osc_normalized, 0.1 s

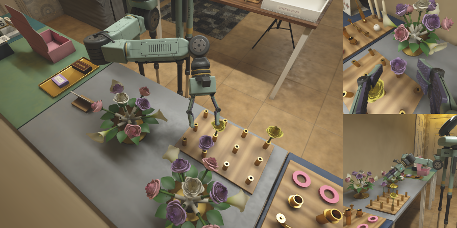R 705 406 182, 70 29 -65, 38 -92 0, 72. Base. Camera 1110 440 737, -58 -21 -79, -31 95 -3

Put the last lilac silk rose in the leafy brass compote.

[0.015, 0.015, -0.016, 0.000, 0.000, 0.000, -0.21, 0.000, 0.000, 0.000]
